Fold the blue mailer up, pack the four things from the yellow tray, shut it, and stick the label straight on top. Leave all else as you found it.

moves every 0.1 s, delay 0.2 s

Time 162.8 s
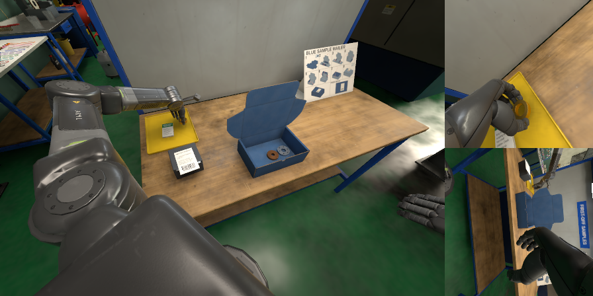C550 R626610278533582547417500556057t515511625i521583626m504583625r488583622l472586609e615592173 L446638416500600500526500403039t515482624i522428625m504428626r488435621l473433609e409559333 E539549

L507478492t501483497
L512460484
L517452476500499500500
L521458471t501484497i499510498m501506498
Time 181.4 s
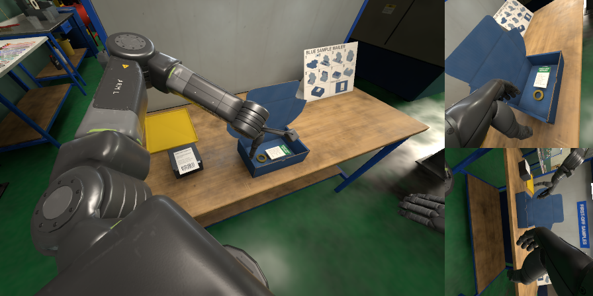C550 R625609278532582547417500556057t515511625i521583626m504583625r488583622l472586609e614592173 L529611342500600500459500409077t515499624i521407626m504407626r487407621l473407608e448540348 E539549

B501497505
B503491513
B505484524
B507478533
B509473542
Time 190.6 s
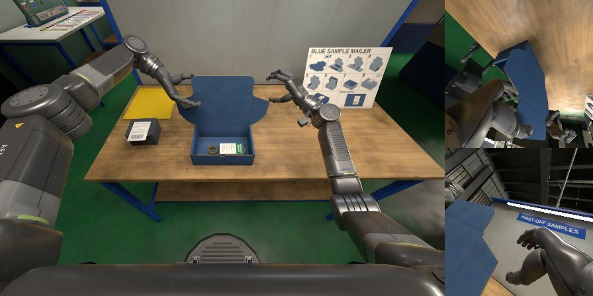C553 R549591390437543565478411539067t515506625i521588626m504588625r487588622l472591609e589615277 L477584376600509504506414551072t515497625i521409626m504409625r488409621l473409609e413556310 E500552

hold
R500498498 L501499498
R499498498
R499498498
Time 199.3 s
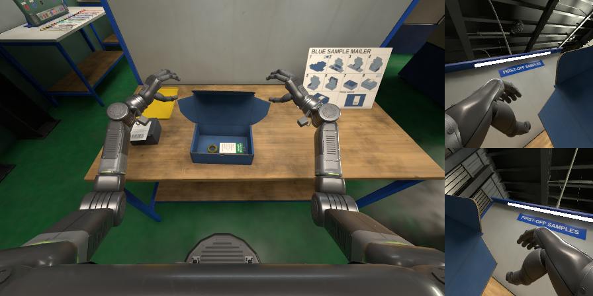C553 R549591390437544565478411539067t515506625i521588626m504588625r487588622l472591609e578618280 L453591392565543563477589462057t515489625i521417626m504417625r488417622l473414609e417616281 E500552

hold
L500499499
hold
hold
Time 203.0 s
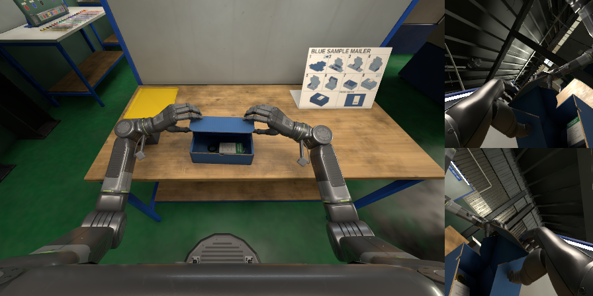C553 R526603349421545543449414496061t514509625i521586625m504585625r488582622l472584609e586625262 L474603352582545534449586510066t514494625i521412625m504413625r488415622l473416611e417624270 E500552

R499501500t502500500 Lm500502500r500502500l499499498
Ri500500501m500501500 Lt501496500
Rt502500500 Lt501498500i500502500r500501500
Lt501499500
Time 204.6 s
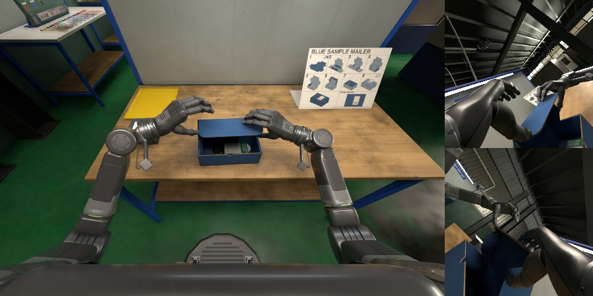C553 R526604348423546544447415494075t512500624i521591625m504590625r487586622l473587609e586626260 L488587339572553545451584478078t512503624i521410625m504410625r488410622l472408608e409625259 E500552

Rt500502500r500499500 L511501501500498499500t504493501
Rt499501500i500498500 L501501501t503494500
hold
L501501500t501498500i500504500m500503500r500503500l500506501
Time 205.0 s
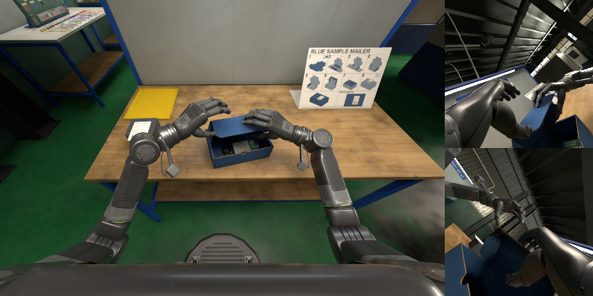C553 R526604348422545544448415494073t515503624i520591625m504590625r487586622l473587609e585626260 L498587338568553550453584474072t515497624i521410625m504410625r488409622l472407608e418629259 E500552

Ri501498500 L510504500500496499500t500501500i500509500m500508500r500508500l500508501
Rm500499500 L520508500500493500500t499497500i500501500m500501500r500506500l500505501
L527510499500491500500t500489500i500501500m500499500e534512487
L528511499500491500500e532510486
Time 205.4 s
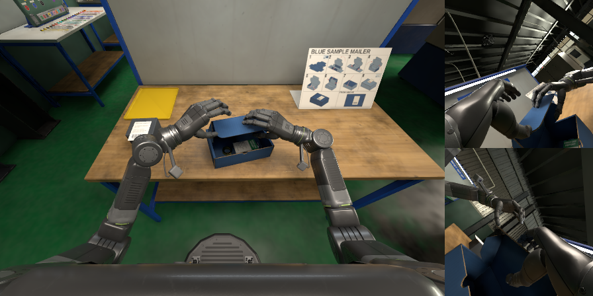C553 R526604348422545544448415494072t514503624i521590625m504590625r487585622l473587609e586626260 L500588338567553552454585472067t515497624i521415625m504415625r488415622l472414609e421630258 E500552

Ri500501500 L527511499500490499500e531509485
L526511499500490500500e531508484
R501498502500499499500m500501500r500503500l500503500 L525511499500491500500e530506484
R503497507501499497500t501500500r500506500 L522510499500492500500e527504485
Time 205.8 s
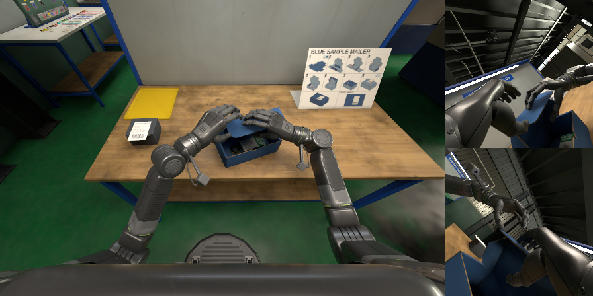C553 R526604348422545544447415494071t514503624i521589625m504589625r487585622l473587609e586626260 L509592338560553560458585467057t514485624i521414625m504413625r488416622l472414609e433634253 E500552

R507498519501497491500r500505500 L514509501e513502491
R509500532501495485500l500502499 L506509503t501497500i500506500m500504500r500501500l500501500e499501497
R507507540500494481500l500502499 L499506504t501495500i500507500m500506500r500506500l500506500e491500502
R502518544500495479500i499495501 Lt501493500i500506500e490500503
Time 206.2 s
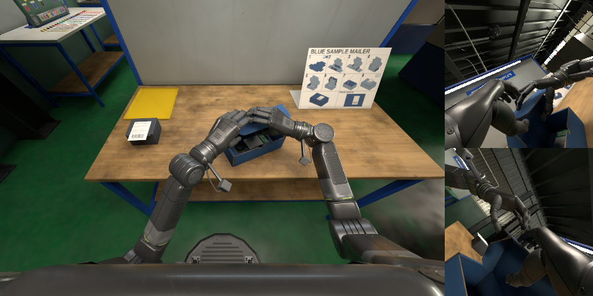C553 R527604351424548543444418493073t514503624i521592625m504590625r487590622l472590609e587624264 L516596337555553565461584463056t515485624i521414625m504413625r488416622l472414609e442636248 E500552

R498526545500495478500t500502500m500498500r500499500l499502500 L498502503t500501500r500504500l500503500
R496530546500495477500t499507500i500487502m501494500r500497500l499501500 L499502503t500501500l500501500
R494530546500495477500m501495500 L498503504500499500500t499504500i500501500m500504500
R494528545500495476500t498505500i501485502 L498503503
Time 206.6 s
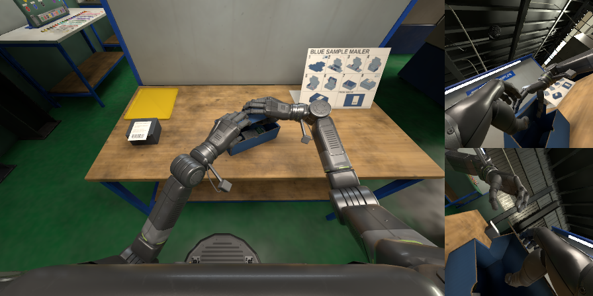C553 R530607366434564538427433486081t516503624i521601623m503597625r487590622l473589609e588612283 L516597338555553565461585464045t516480624i521421625m504418625r488421622l472420609e440636250 E500552

R494527541500494477500i501487502 L498503502
R494526536500495478500t500503500i500489502 L499502502
R491526523501495481500 L498504502
R487525510501496485500t500506500i500490501m500497500r500497500l500497500 L498505503
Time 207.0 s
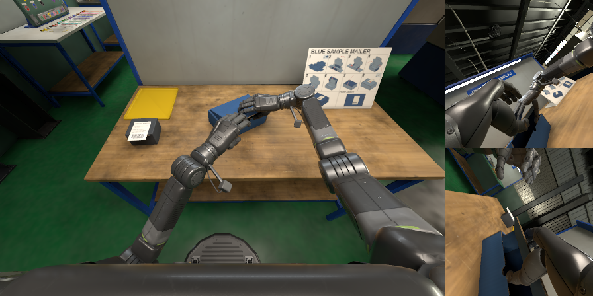C553 R529619384452581533412457479071t515508624i521596624m504592625r487588622l472590609e580597299 L516599338554553565461585463047t515484624i521422625m504422625r488421622l472420609e440636248 E500552

R485527501501497488500t500501500i501494500r500503500l500503499 L498507504
R484525497501498490500t499498500i501496500 L498506504
R488520495t499496500l500504499 L498508505
R493519494499499495500t499496500i503497501 L497509505
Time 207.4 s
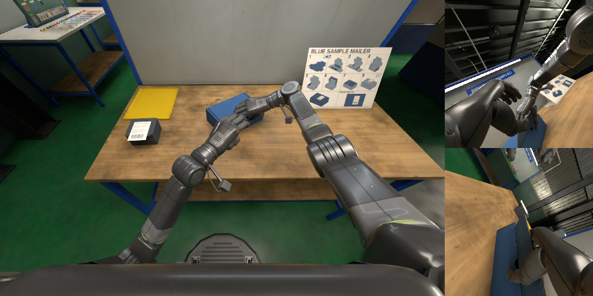C553 R525628388465588532407473475064t516511624i519591625m504589625r487588622l472590609e571589307 L516601340554553565461585463047t515484624i521422625m504422625r488421622l472420609e438636248 E500552

Rt500497500i504498501m500501500 L497510507
Rt500496500i502498501l500499500 L497511508
Rt500496500i504498501l500499500 L497511509
Ri505497502l500501500 L497512508
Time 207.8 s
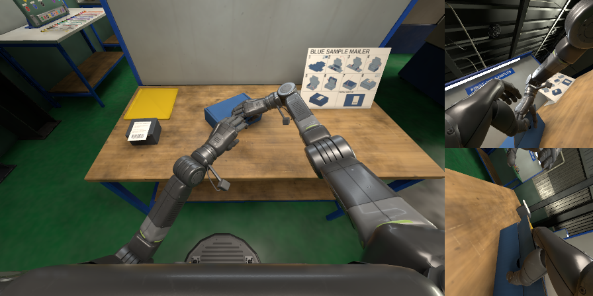C553 R524630388466588532407474474069t515507624i516592624m503589625r487590622l472592608e570589307 L515605342554553565461585463047t515484624i521422625m504422625r488421622l472420609e436635249 E500552

Rl500500501 L498516504
Ri507496502 L499520501
R495516498l500499500 L500521498
Ri508496502l500501500 L500519497
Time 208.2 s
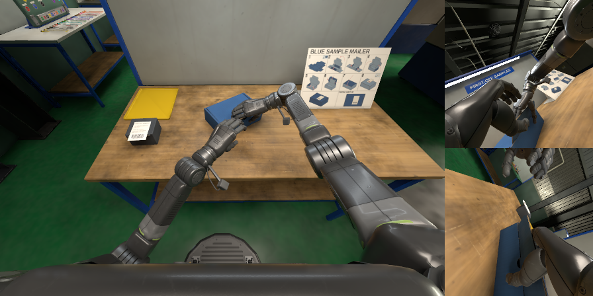C553 R524630387466588532407473474072t515504624i515592624m503590625r487590622l472592608e570589307 L515610344554553565461585463047t515484624i521422625m504422625r488421622l472420609e433635250 E500552

Ri508495502 L500516495
Ri509495502 L499513495
L499507497
Ri510495501
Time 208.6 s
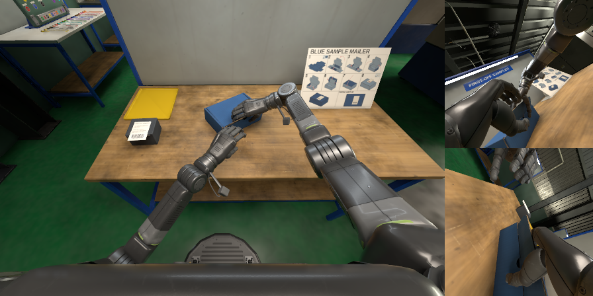C553 R524630388466588532407473474072t515503624i516592625m503590625r487590622l473591609e570589307 L515617343554553565461585463047t515484624i521422625m504422625r488421622l472420609e431635247 E500552

Ri510494501
Ri511494501
Ri511494501
Ri511494501
Ri511494501
Ri512494501 L498500502
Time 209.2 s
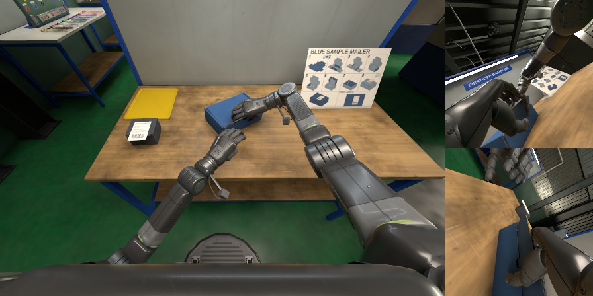C553 R524629388465588532407473475072t515503624i519591625m504590625r487590622l473592608e570589307 L515619342554553565461585463047t515484624i521422625m504422625r488421622l472420609e431635246 E500552

L497500503
hold
Ri511493501
hold
hold
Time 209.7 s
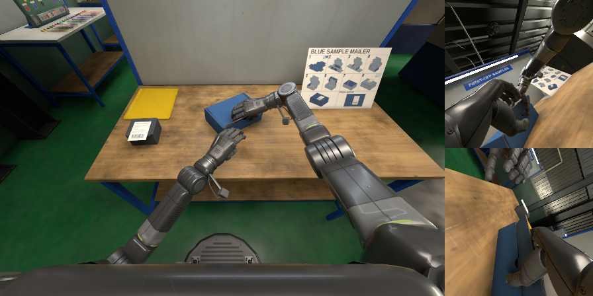C553 R524629388465588533407472475072t515503624i521591625m504590625r487590622l473592608e570589307 L515619342554553565461585463047t515484624i521422625m504422625r488421622l472420609e430635246 E500552

R498511494t500498500i511495501m500502500r500502500l500502499 L484491499500503499500
R499503495 L469482498501507499500
R500495495 L458476498501509500500
R500488496t499499500i505493501 L458476498501508500500
R503481494i502494501l500499501 L459476498501508500500
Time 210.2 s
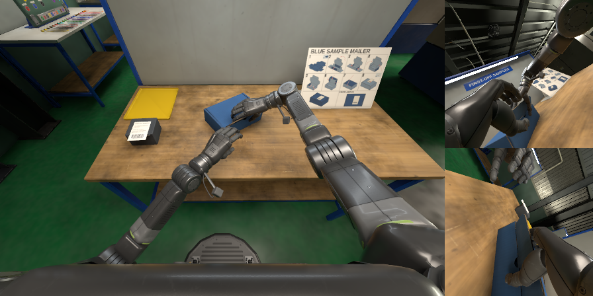C553 R524628387466589532407473475075t516502624i527593626m504591625r487592622l473593608e570590306 L510616342557552564460585465047t515484624i521422625m504422625r488421622l472420609e421633249 E500552

R506476492i500495501 L461475496501509500500
R507475491t498501500i499495501l500499500 L462476496501509500500
R507476492t499504500i494501499m500499500e514495498 L462476496501508500500
R508476492t500509500i493500499m500498500l500501500 L461477497501508500500
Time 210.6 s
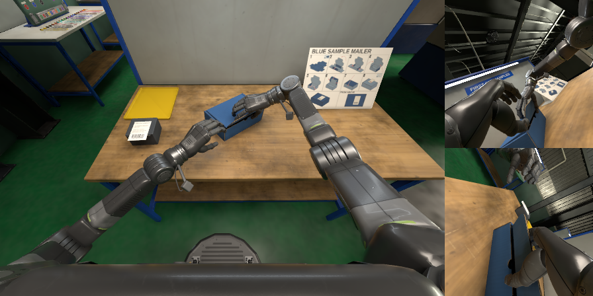C553 R526622385469590531406476475075t516501624i529590626m504592625r487592622l473593608e574590305 L495607340564552557457585471047t515484624i521422625m504422625r488421622l472420609e395617257 E500552

R509476491t501513500i494498499m500497500 L460477498501508500500
R510475488t500509500i498495500 L460477498501508500500
R513475485t500502500i500496500m500500501 L462478497501508500500
R515475483t499496500i500499500m500501500 L465478496501508501500
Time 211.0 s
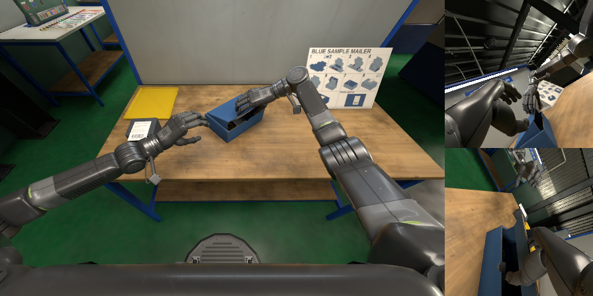C553 R528614383470590531406477474067t516508624i521591625m504590625r487592622l473594607e580588304 L480598339570551551454586477047t515484624i521422625m504422625r488421622l472420609e374586264 E500552

R517475482t499494500i500501500 L466479496501508501500
R518477480t499494500i500501500m500499500r500497500l500498501 L467479497501507500500
R520479477t500493500i500503500m500502500r500500499l499500500 L468480497500507500500
R526484471i500503500r500501500 L470481497500507500500
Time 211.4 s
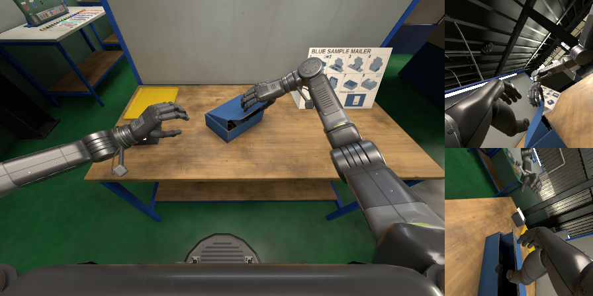C553 R533605378470590532406477474064t515510624i521588626m504590625r487592622l473594608e587589301 L467590339574550545452586483047t515484624i521422625m504422625r488421622l472420609e367567260 E500552

R531488467r500502500l500501500 L473483497501506500500
R523494475 L483489498501504500500
hold
hold
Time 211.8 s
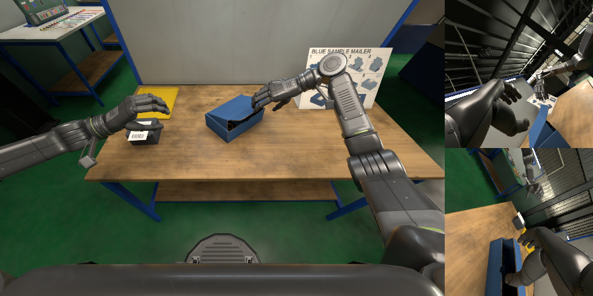C553 R543598367470590532406478474074t515502625i521591626m504592625r487593622l472592608e597591294 L453582337578550538451586489047t515484624i521422625m504422625r488421622l472420609e365561255 E500552

hold
hold
hold
hold
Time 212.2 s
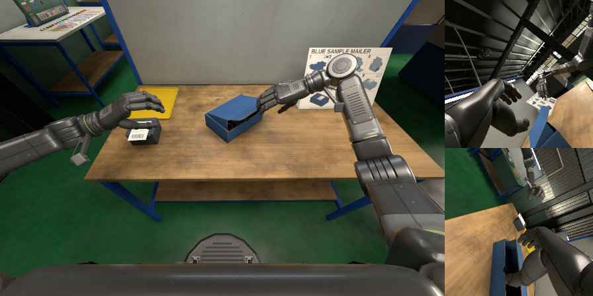C553 R545597364470590531406477474074t515502625i521591626m504592625r487593622l473593608e599591292 L451581337579549537450586490047t515484624i521422625m504422625r488421622l472420609e364561255 E500552

L503498497
L503498497
hold
hold
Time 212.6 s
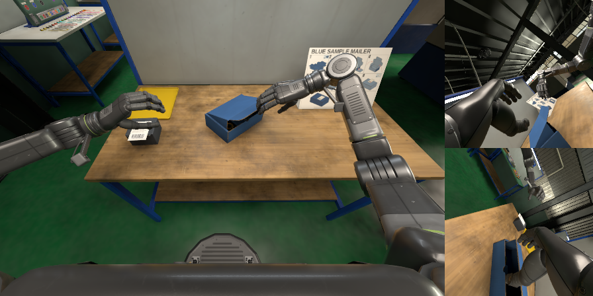C553 R545597364470590531406477474074t515502625i521591626m504592625r487593622l473593608e599591293 L452581337579549537450586490047t515484624i521422625m504422625r488421622l472420609e364561255 E500552

R503500501497503505500t500502500i500499500m500498500r500498500l500494502
R504500503493507510500t500507500i500493500m500492500r500492500l500489502
R506501505491509513500t500511500i500489500m500488500r500488500l500486501
R505501505490510513500t500511500i500489500m500488500r500488500l500496500
R505502505490510513500t500510500i500495500m500495500r500495500l500498499
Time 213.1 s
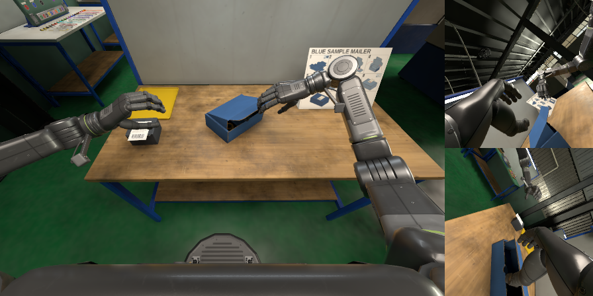C553 R546597365465589529407471479070t515504625i521590626m504589625r487590622l473588609e599592292 L452581337579549537451586490047t515484624i521422625m504422625r488421622l472420609e364561255 E500552

R505501505491510513500t500503500i500495500m500496500r500495500l500499500
R505501506491509513500t500503500l500497500
R504501506491509513500
R503502507491509513500t500511498i500494499m500496499
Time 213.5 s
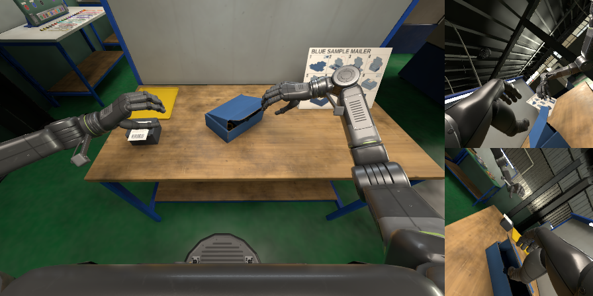C553 R547598367453585523412453496048t515516625i521579626m504579625r487579622l473580609e598596290 L452581337579549537450586490047t515484624i521422625m504422625r488421622l472420609e364561255 E500552

R502502507491510514500t500502500i500498500m500499500
R501502509490510514500t500499500i500501500
R500503510490509513500
R499503511491509513500
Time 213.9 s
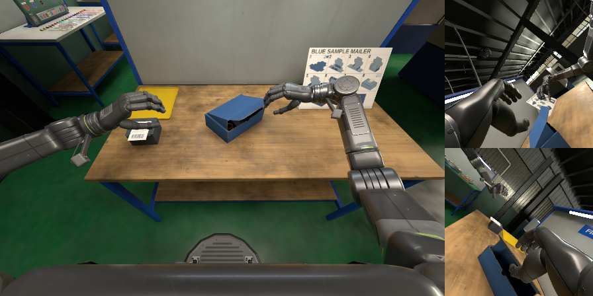C553 R548599370441578519422438513037t515522624i521574625m504575625r487577622l473579609e597599288 L452581337579549537450586490047t515484624i521422625m504422625r488421622l472420609e364561255 E500552

R498503512491510513500
R497503513491510513500
R497503512491509512500
R498502508494506508500
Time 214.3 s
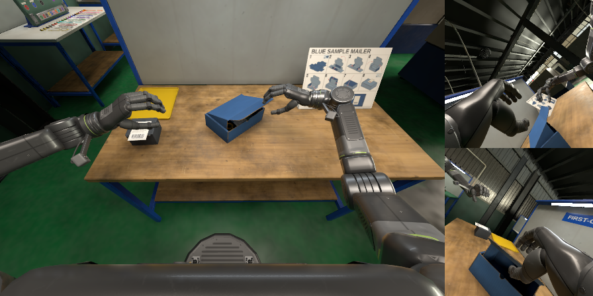C553 R547600374431570518435429528043t515518624i521576625m504576625r487577622l473579609e594603287 L452581337579549537450586490047t515484624i521422625m504422625r488421622l472420609e364561255 E500552

hold
hold
hold
hold
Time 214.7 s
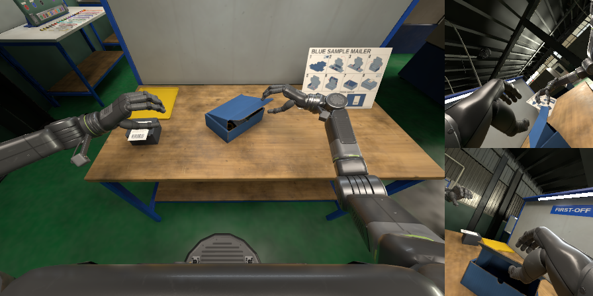C553 R545601378424562518449425542043t515518624i521577625m504576625r487577622l473579609e591605287 L452581337579549537450586490047t515484624i521422625m504422625r488421622l472420609e364561255 E500552

hold
R494504501t500505500i500495500m500495500r500495500l500496500e500499501
R487509502499500499500e496501502
R482512504i500495500m500495500r500495500l500496500
R481512504498500498500t500504500i500495500m500495500r500495500l500496500
R480511504t500504500i500495500m500495500r500495500l500496500
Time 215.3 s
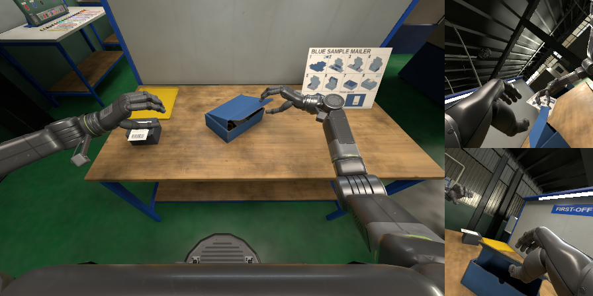C553 R543602379424563518449425542036t515521624i521573625m504572625r487573622l473576609e590605287 L452581337579549537450586490047t515484624i521422625m504422625r488421622l472420609e364561255 E500552

R482508504498500498500i500495500m500495500r500495500l500496500
R488505502t500504500i500495500m500495500r500495500l500496500
Rt500504500i500495500m500495500r500495500l500495500
Rt500504500i500495500m500495500r500495500l500495500
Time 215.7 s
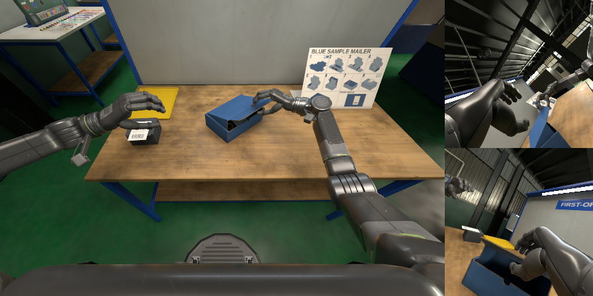C553 R536607381426565516447428544026t515525624i521567625m504566625r487567622l473571609e586606289 L452581337579549537451586490047t515484624i521422625m504422625r488421622l472420609e364561255 E500552

R501499499t500504500i500494500m500495500r500495500l500495500
Rt500504500i500494500m500495500r500495500l500495500
Rt500504500i500494500m500495500r500495500l500495500
Rt500504500i500494500m500495500r500495500l500495500
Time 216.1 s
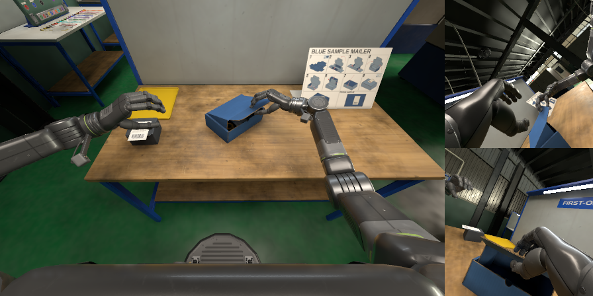C553 R534608381426565516446428544016t515530624i521561626m504560625r487561622l473566609e586606290 L452581337579549537451586490047t515484624i521422625m504422625r488421622l472420609e364561255 E500552

Rt499505500i500494500m500495500r500494500l500495500
Rt499505500i500495500m500495500r500494500l500495500
Rt500505500l500495500
Rt500504499i500496499m500499500r500495500l500493500
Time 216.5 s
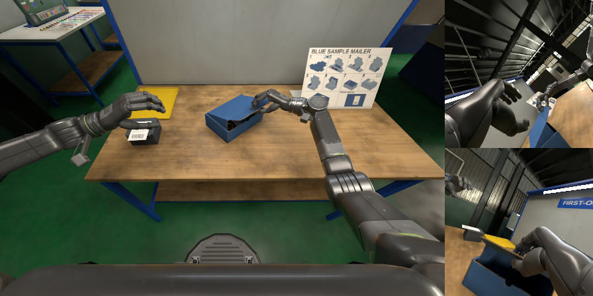C553 R534608381426565516446428544004t515535624i521554626m504554625r487555622l473559609e586606290 L452581337579549537451586490047t515484624i521422625m504422625r488421622l472420609e364561255 E500552

Rt501511496i499493497m500498498r500498499l500493500
Rt502519493i499490496m500496497r501496498
Rt503521492i499489495m500495497r501495498
Ri499488495m501494498r501496498
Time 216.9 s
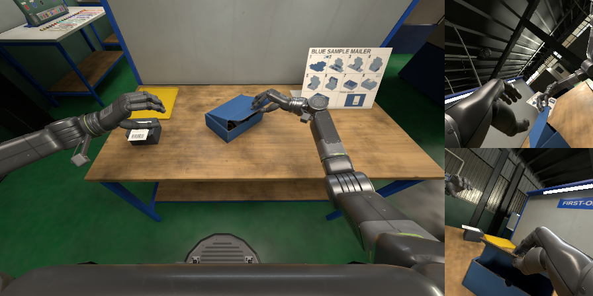C553 R534608381426565516446428544001t515536625i521551626m504552626r487551623l473552610e586606290 L452581337579549537451586490047t515484624i521422625m504422625r488421622l472420609e364561255 E500552

Rt502520492
R500500497501501501500
R496506486503505502500
R490512473505510504500
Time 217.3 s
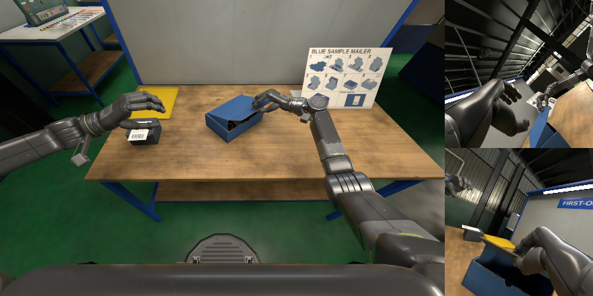C553 R534608381426565516447428544000t515538624i522551626m505551625r487551622l473549609e586606290 L452581337579549537451586490047t515484624i521422625m504422625r488421622l472420609e364561255 E500552

R485516464506513505500
R483515462507513506500
R481514463507513505500
R480512464506513504500e493527448
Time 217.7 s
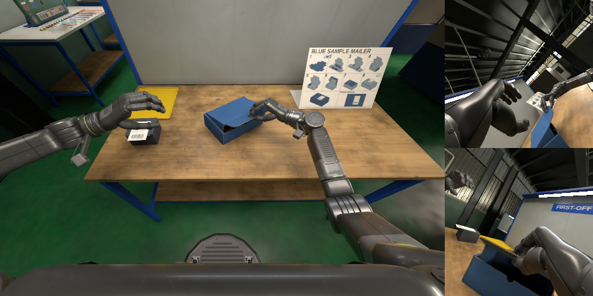C553 R530612372426560531456422545000t515538624i522551626m505551625r487550622l473549609e586617277 L452581337579549537450586490047t515484624i521422625m504422625r488421622l472420609e364561255 E500552

R479508465504513502500e495521451
R478505464502513501500
R477502464501513501500
R476500464500512501500
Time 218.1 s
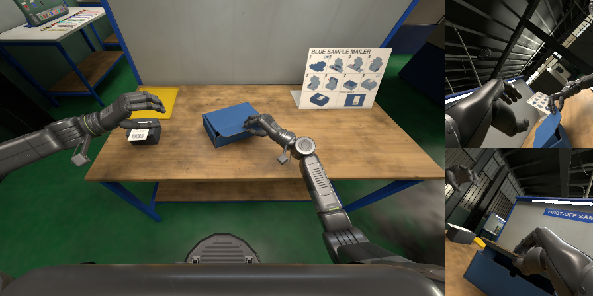C553 R523616360431554548467418546000t515538624i522551626m505551625r487550622l473549609e584628258 L452581337579549537451586490047t515484624i521422625m504422625r488421622l472420609e364561255 E500552

R476499464500512501500
R478498467500511501500
R485498477500508501500
hold
